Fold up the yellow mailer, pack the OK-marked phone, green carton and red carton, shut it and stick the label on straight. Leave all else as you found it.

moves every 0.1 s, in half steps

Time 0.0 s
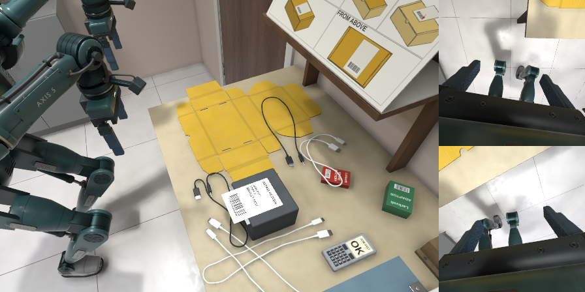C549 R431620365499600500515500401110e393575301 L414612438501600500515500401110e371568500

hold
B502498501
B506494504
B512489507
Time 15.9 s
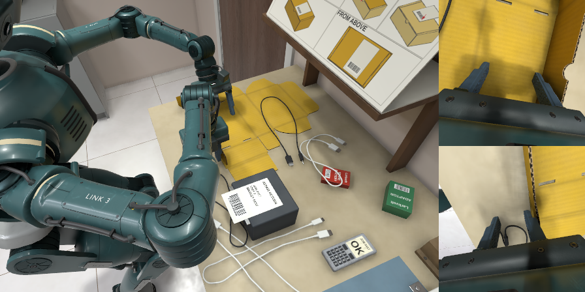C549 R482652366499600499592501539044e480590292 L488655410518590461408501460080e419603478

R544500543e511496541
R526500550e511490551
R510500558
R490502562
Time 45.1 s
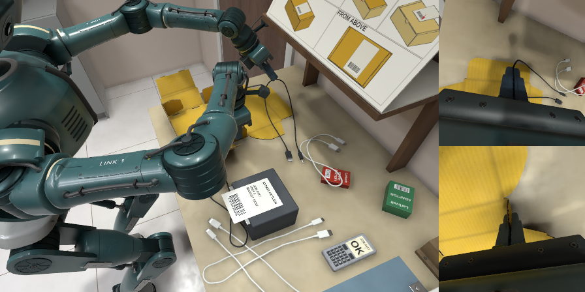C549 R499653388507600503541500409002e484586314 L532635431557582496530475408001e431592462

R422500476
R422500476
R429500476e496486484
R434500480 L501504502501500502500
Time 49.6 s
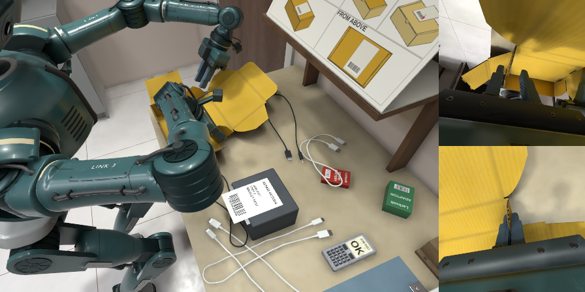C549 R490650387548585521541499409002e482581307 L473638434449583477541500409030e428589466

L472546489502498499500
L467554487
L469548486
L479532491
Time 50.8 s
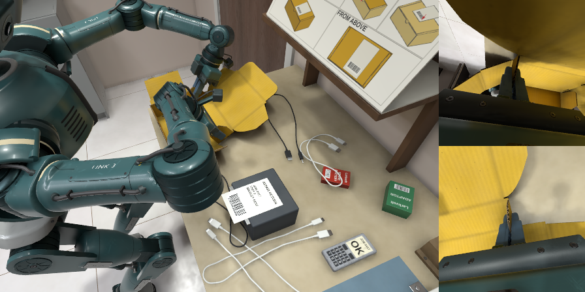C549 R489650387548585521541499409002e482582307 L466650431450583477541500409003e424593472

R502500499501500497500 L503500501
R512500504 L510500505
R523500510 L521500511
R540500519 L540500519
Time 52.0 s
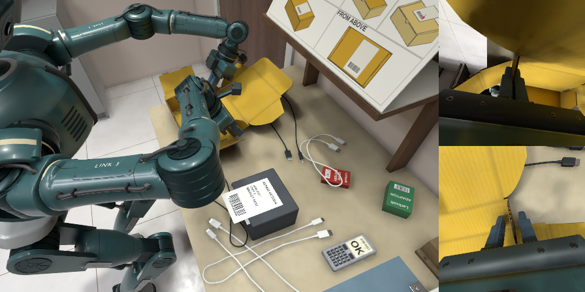C549 R501650393549585521541499409026e483583309 L477650436449583477542501409002e432596461

R497496499
R486474492e495478493
R473452487 L503500501500500496500
R464440484 L498502501507500484500
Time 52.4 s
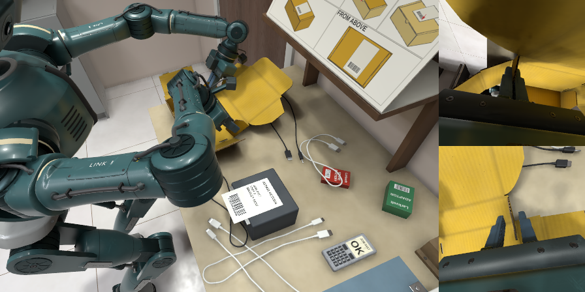C549 R497643391549585521541499409026e482579307 L478650436450584477542500409002e432596461

R466444483 L495502498513500473500
R479462485502498506500 L492502497517500466500e459464555
R495480482505498513496 L492502497517500466500
R503486473508498521500 L492504497516500468500
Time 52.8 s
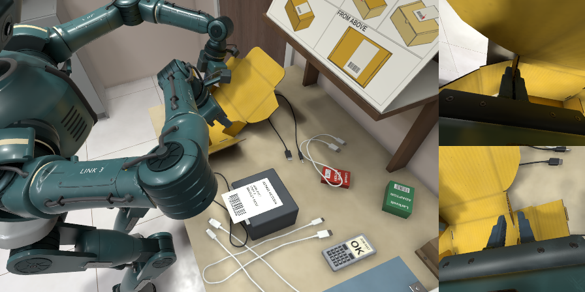C549 R494636387543587524542505409022e480576302 L476650436472595487542500409002e424589472

R502482467511496528500 L492504497516500468500
R503478463512496532500 L492506497517500466500
R502478461512496532494 L492506497515500466500
R502478461512496532500 L493508498516500468500
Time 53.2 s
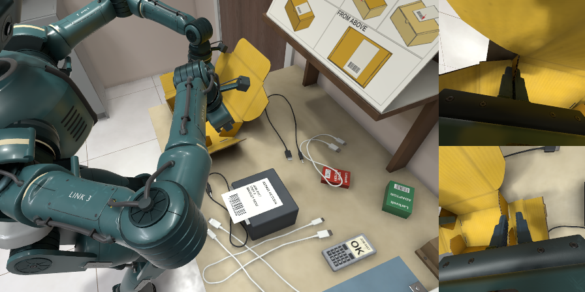C549 R494631379522592534541522412016e477579287 L474650435497600498542500409002e416585479

R504480460513496529500 L495508498516500468500e473482519
R512490454518496525500 L495510498516500468500e476482516
R520500447521496522500 L493510498516500468500
R529512442524498518500 L493510498516500470500
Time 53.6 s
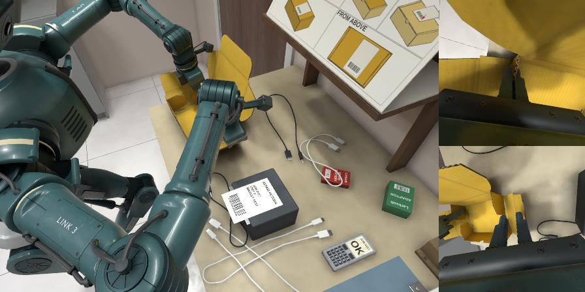C549 R497629368504588547538542418016e471585274 L473651434522597509541499409002e411582483

R533518440527500515500e454534432 L493512498516500470500
R527518449523500510500 L495512498516500468500
R521510466516500507500 L495512498513500473500
R511506483 L497510499509500484500
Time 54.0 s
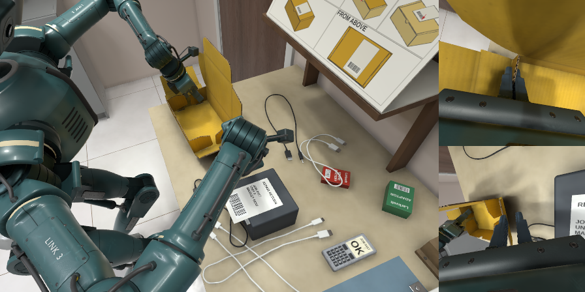C549 R502632359498580560534557425016e463592263 L472653433543588518541499409002e409582484

R504502494503500501500
hold
hold
R502534499498500501506
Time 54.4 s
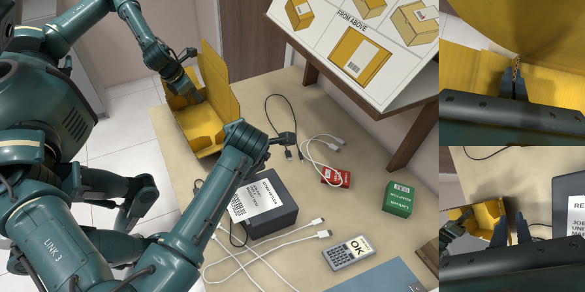C549 R502633358498580561534557426016e463592262 L472653433544588519541499409002e409582484

R501560504498500501518
R490538525
R478498547502500499520
R475476552 L499506503
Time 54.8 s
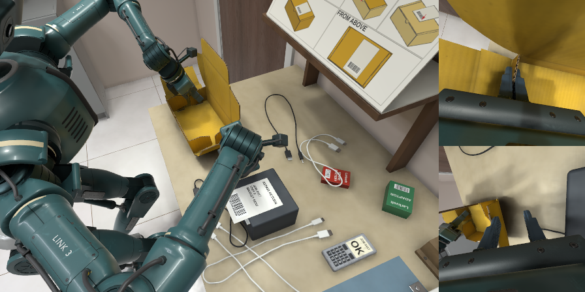C549 R499639365498580560534557426047e465594265 L472653433544588519541499409002e409582484

R478470549500500500510
R477476552e522478530
R474484555
R472498560
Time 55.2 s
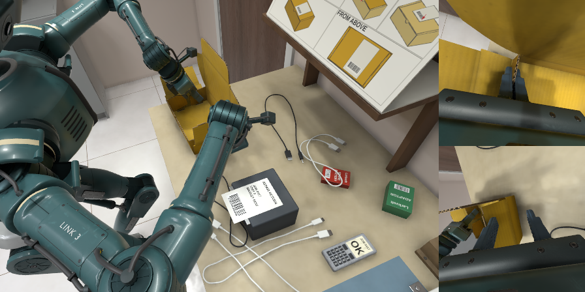C549 R494634376498580560534557425053e470590271 L472653433544588519541499409002e409582484

R470510561
R473526558
R476538550
R482544537
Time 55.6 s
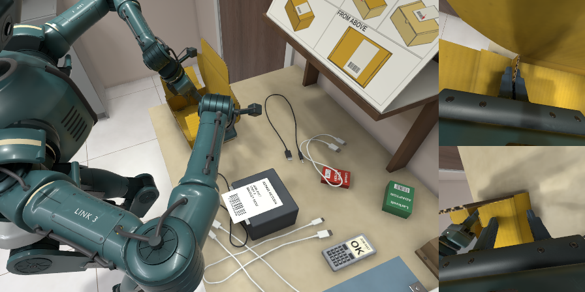C549 R489640388498580560534557425053e476590281 L472653433544588519541499409002e409582484

R487542527497500499494
R492532514491504488500
R499520503485506478494e508472525
R501514497481508473500e508466531
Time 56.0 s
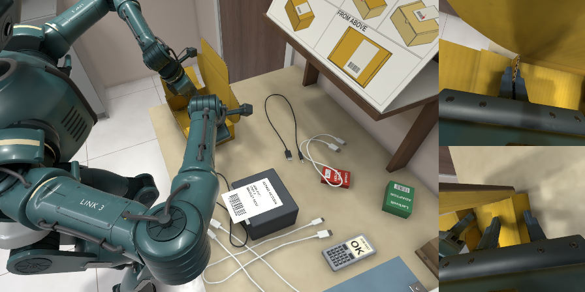C549 R488645390509584554537548420044e478589286 L472653433544588519541499409002e409582484

R500516500479508474495
R502514499480508471496
R500514500482508470500
R500514500482506470500
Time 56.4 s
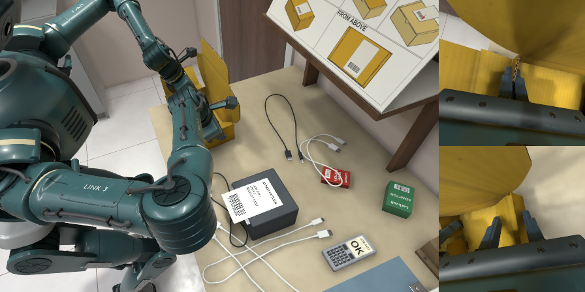C549 R488648390530586541540528413040e480584293 L472653433544588519541499409002e409582484

R501514497482506470494
R501512497484506470496
R500512500486504469497
R501516497488502468500
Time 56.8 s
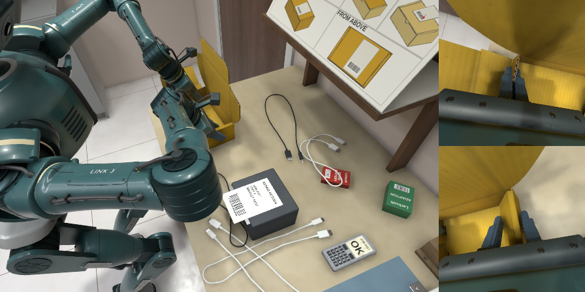C549 R488650390550581531541508409034e482582304 L472653433544588519541499409002e409582484

R501520497488502470493e506498549
R503518497493502481500
R501518497498500494490
R504516494500498500490
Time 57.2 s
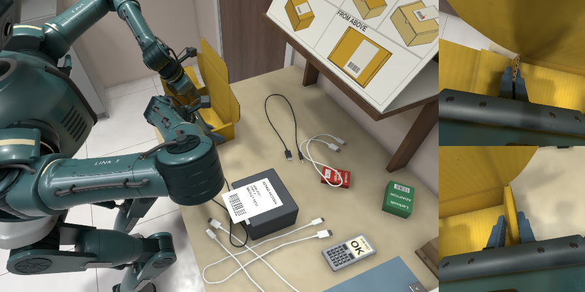C549 R488652389560575528541500409021e483583310 L472653433544588519541499409002e409582484

R503514492498500501490
R505514492
R505514492497500503500
R504512494
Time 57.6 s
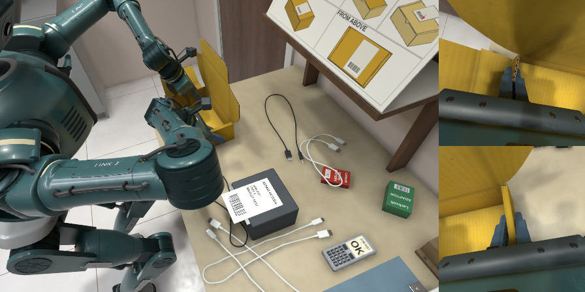C549 R489653388560575528542500409014e483583308 L472653433544588519541499409002e409582484

R506510493498500501493
R504510494498500501493
R503510497498500501495
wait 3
R504514499499500498507
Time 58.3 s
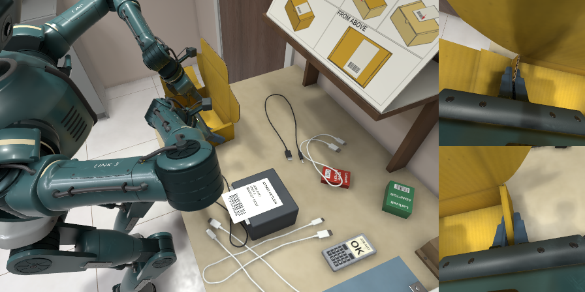C549 R489653387560575527542500409009e483583308 L472653433544588519541499409002e409582484

R504518499500500496500
R506524500504500494500
R506526500504500494507
R506530500502500495500
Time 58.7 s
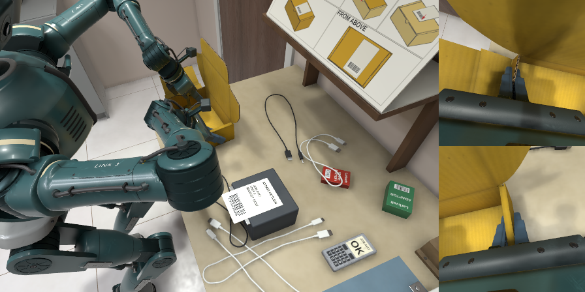C549 R489653387562573528542500409010e483584308 L472653433544588519541499409002e409582484

R506532500502500493500
R506532498502500495500
R506532498502500495514
R506530498502500493500
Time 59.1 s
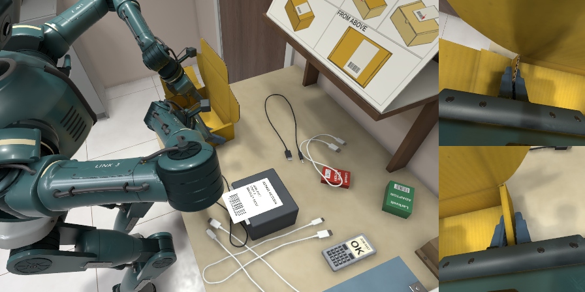C549 R489653387562573528542500409018e483585308 L472653433544588519541499409002e409582484

R507528497498500490500
R509528495492500486500
R510526494489500483500
R510526492490500485500
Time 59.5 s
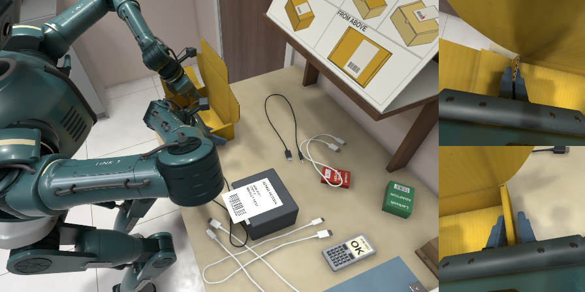C549 R489653387564572525542494410024e483584311 L472653433544588519541499409002e409582484

R510528494492502486500
R509528495496502489500e503510520
R507526497
R506512498505502496500
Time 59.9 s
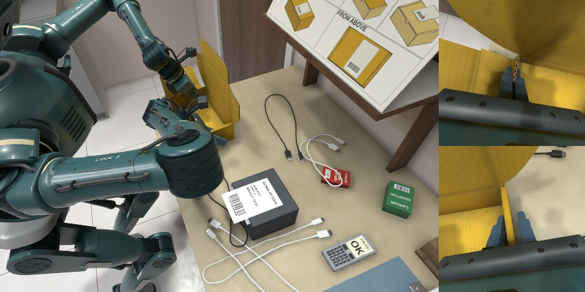C549 R490653387566572522542489410024e483583313 L472653433544588519541499409002e409582484

R504498500511502500500
R504496500510502498500
R504496500
hold
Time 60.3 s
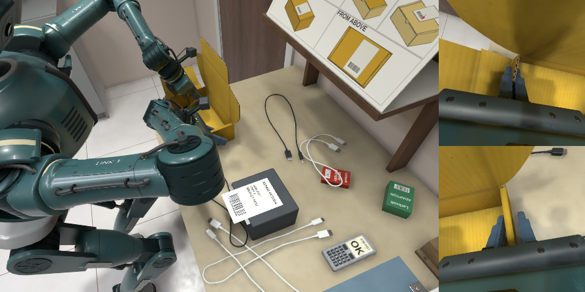C549 R490653387564572525542494409024e483583310 L472653433544588519541499409002e409582484

hold
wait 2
R502504499
hold
hold
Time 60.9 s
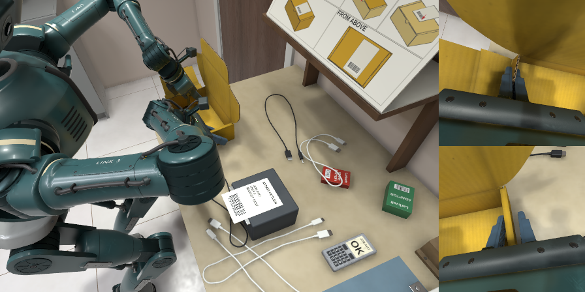C549 R490652387565571525541494409024e483583310 L472653433544588519541499409002e409582484

R500504500505500507489 L502506499501500502512
R496504501508500514476 L500502500
R498504501504500511500 L493486498
R500502500 L485468495
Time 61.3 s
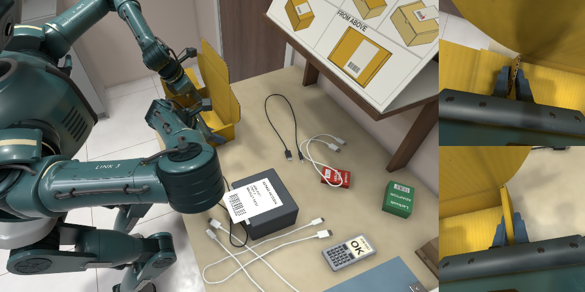C549 R490653387561575527541500409009e483584307 L471652433544588519541500409014e409581484

L476448492496500500500e477468507
L470434494494500500500
L475438508486500503500
L484452525476502505500
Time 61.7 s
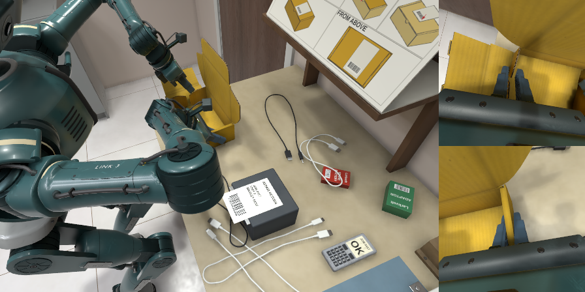C549 R489653387561574528541500409009e483584307 L465639433543589514541495409014e402576487

L490460536468504506500
L492462540466504507500
L492464542468504506500
L491470544467502504500
